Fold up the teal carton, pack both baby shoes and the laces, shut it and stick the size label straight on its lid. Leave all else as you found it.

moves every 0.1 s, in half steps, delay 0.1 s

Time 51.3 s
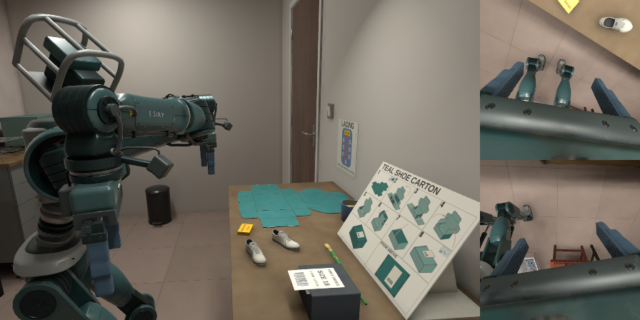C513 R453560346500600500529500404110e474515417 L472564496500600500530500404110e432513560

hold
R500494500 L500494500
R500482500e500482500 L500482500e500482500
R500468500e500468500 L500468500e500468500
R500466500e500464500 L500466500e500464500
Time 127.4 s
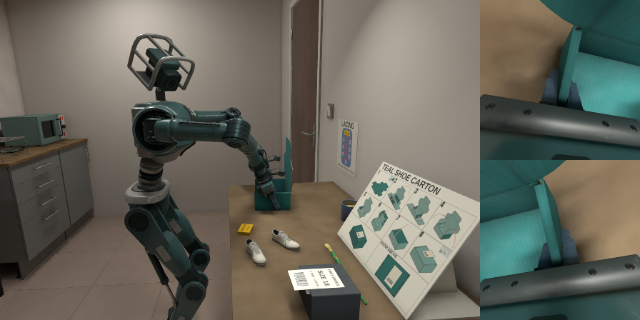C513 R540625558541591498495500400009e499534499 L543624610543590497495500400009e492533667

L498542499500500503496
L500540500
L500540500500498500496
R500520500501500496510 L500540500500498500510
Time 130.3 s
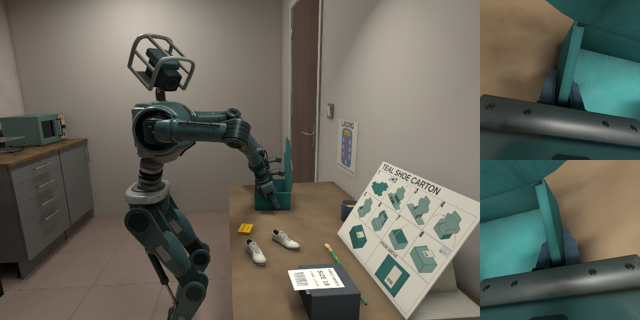C513 R540625558541591499495501400013e499534499 L543625609539592496494498400013e492533667

L502496501
hold
R499520494
L501502498500500500497
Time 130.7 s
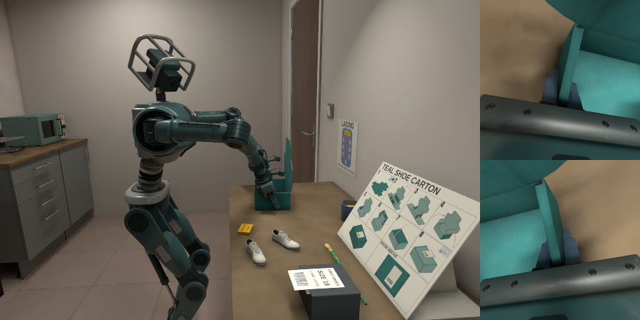C513 R540625558542591499495501400013e499534499 L543624610541591497495499400009e491532667

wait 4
L501510498
L501518498
L500528500
L500538500
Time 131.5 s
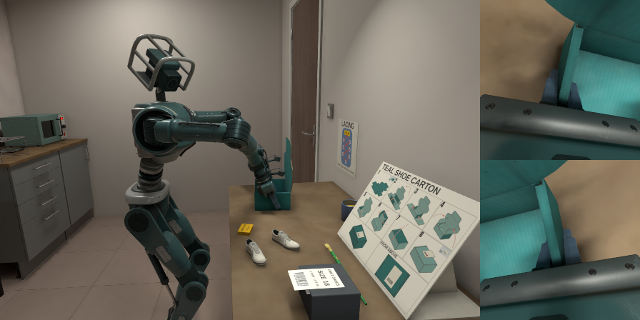C513 R540625558542591499495501400013e499534499 L543624610542591497495499400009e491533667

L500544500500500500504
L500548500
L502546501
L502546501498500499508
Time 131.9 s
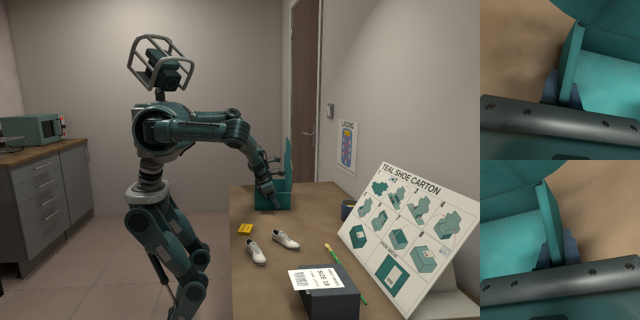C513 R540625558542591499495501400013e499534499 L543625610541591498495500400010e492534667

hold
hold
hold
L503540500
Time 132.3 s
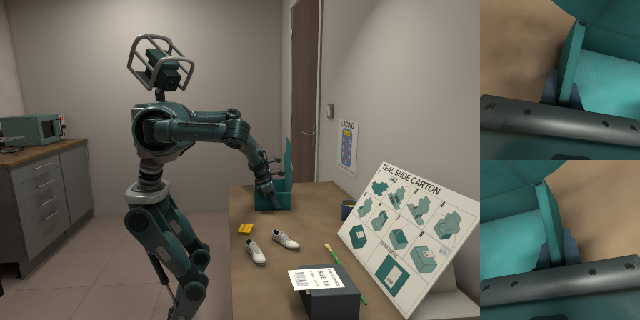C513 R540625558542591499495501400013e499534499 L542626610540591497495499400010e492534667

hold
hold
R498516496498500499533 L502522501500500497536
R498508496e500506500 L502500501e499494502
R496486495e499488494 L500476503e498478506
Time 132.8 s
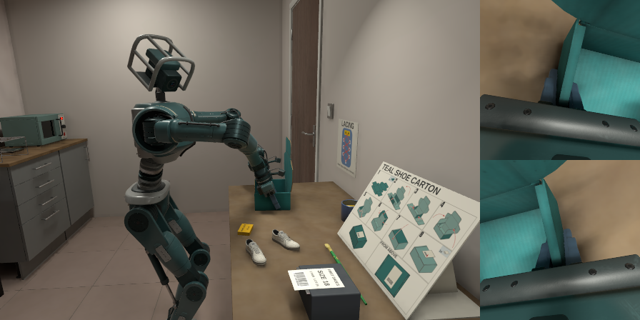C513 R540625558541591498495501400023e499534499 L542625610539592497495499400020e492533667

R495462494498500499500e497470490 L499452504500500497500e497482508
R491434491499502502500e492454480 L493426510500500503500e489450519
R486420488500506507500e486448471 L486414517501500508500
R483420471502514511500e480452462 L479412534501500513500
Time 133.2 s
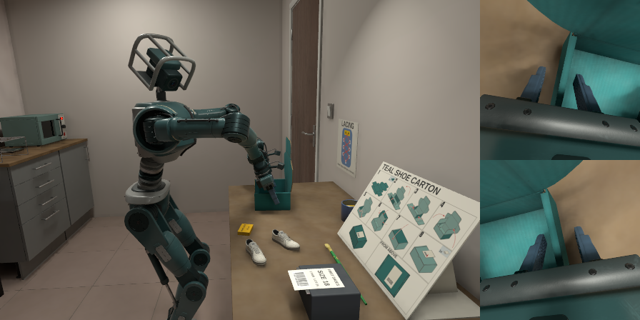C513 R538613556539592497493500400046e497526495 L541612612537593498495499400046e489524671

R483426451504524515522e473452452 L474414555501500516494
R484448428505536513500 L468430580500500517500
R487466410505546513500 L466444598500500517500
R493484395504548512500 L465452610500500517500
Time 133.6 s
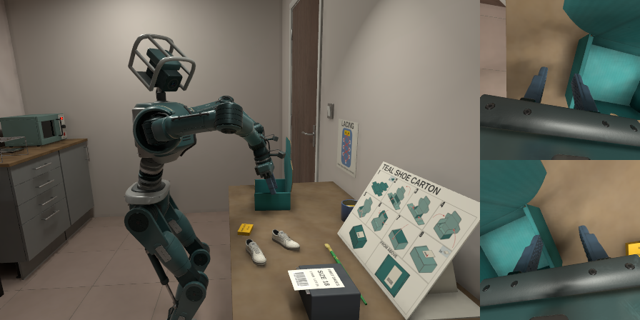C513 R534601542529596493470502405068e490519484 L535596627527596498495499400040e479515685

R497494386503544510500e452500432 L462456613502500518500
R501504381504538508500e448504434 L462458613502500518500
R502508379503532507500e446508438 L466460608500500517500
R504510379503528507500e447508446 L478474570499500512500
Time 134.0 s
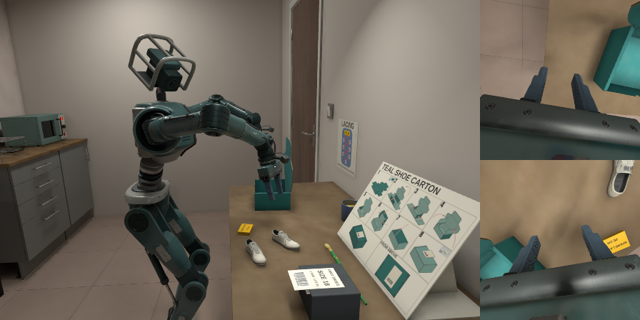C513 R534601518520597489444502417068e480520470 L528587650516599498495499400040e464514699

R506510380501528506500 L490490528501500506500
R507516383501526506500
R504526386501524506500
R504538393502518504500
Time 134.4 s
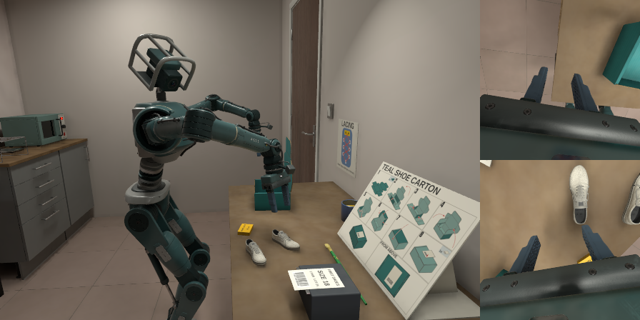C513 R535604493514598487429501429068e470524461 L526586653513599498495499400040e462514701

R504546407500512503500
R502536441e488526489
R502514480498502499500
hold
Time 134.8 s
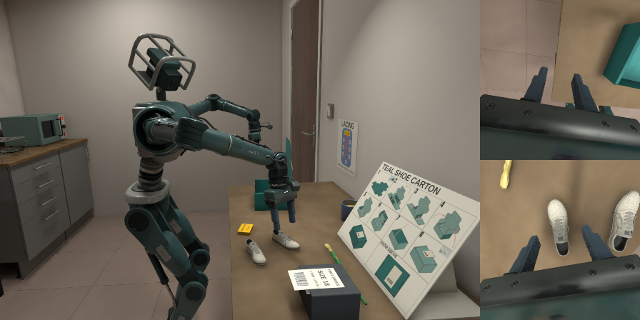C513 R535611480512598487425500434068e466528458 L526586653513599498495499400040e462513700

hold
R500500500
hold
R497500500
R497498500 L498498499
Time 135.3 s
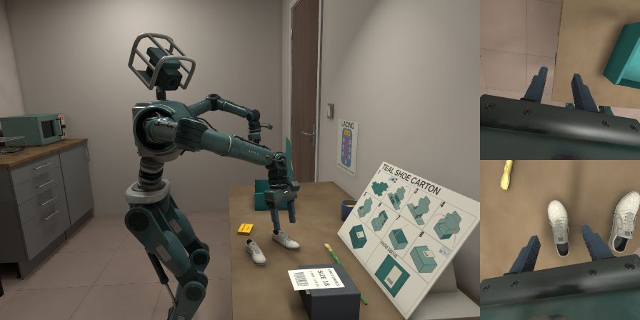C513 R535611481512598487425500434068e466528458 L526586653513599498495499400040e462513700

hold
hold
hold
R503534502502504501500
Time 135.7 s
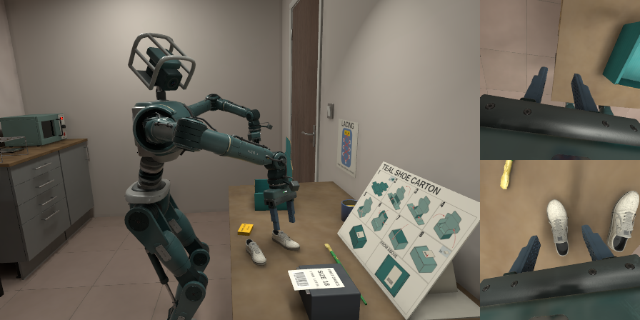C513 R535610481512598487425500434068e466528458 L526585653513599498495499400040e462513700

R506568502500506503490
R506576502500506503500
R504558501
R502532501
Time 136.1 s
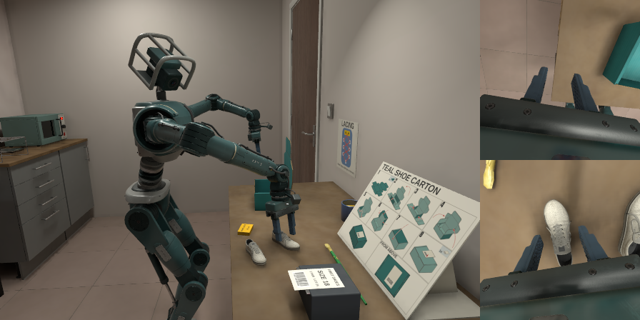C513 R536624481510599487423499436058e471533461 L526586653513599498495499400040e462513700

hold
hold
R500500500500500500460
R500500500500500500460
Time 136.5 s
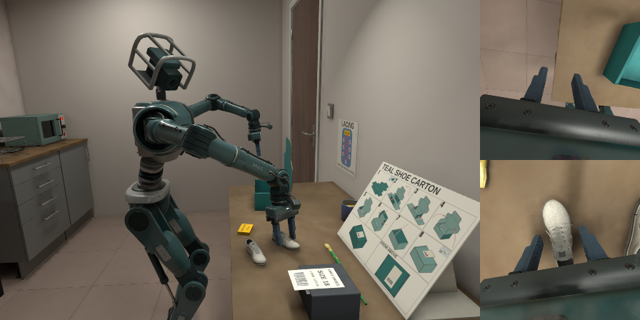C513 R536625481510599487423500436056e471534461 L526585653513599498495499400040e462513700

R500500500500500500460
R500500500500500500460
R500500500500500500462
hold
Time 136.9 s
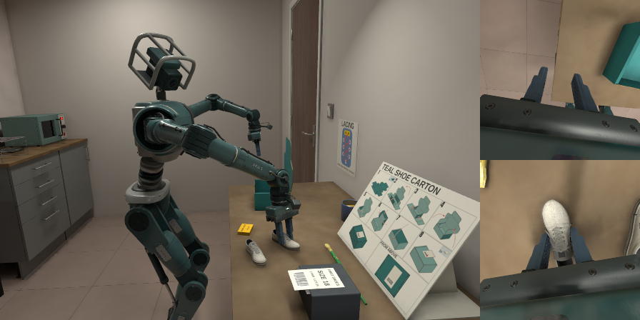C513 R536625481510599487423499436030e471534461 L526586653513599498495499400040e462513700

hold
hold
hold
hold
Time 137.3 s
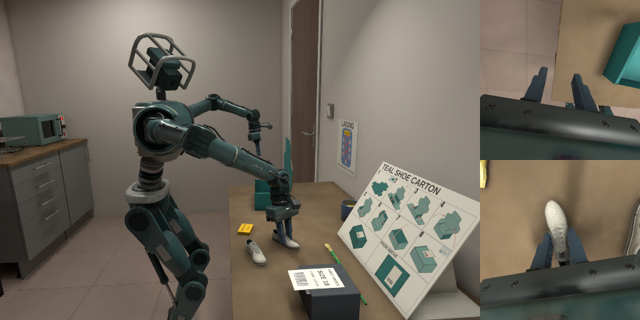C513 R536625481510599487423500436023e471534461 L526586653513599498495499400040e462513700

hold
R500464503e495482494
R500428507e485468490 Le498502499
R499412519e487468491
R497420529e491470496
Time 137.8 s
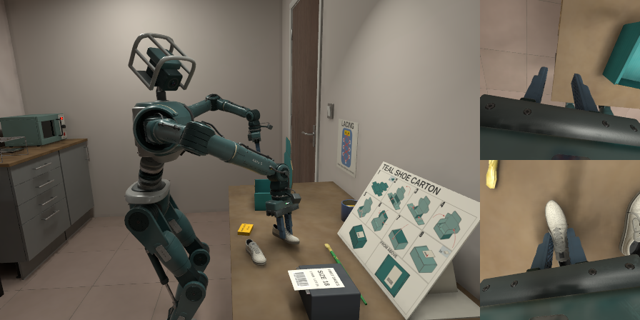C513 R536616482511599487423500436023e469529460 L526586653513599498495499400040e462513700

R497432549500498503500
R496444568499494502500
R496458590500486500500
R497472603500478500500
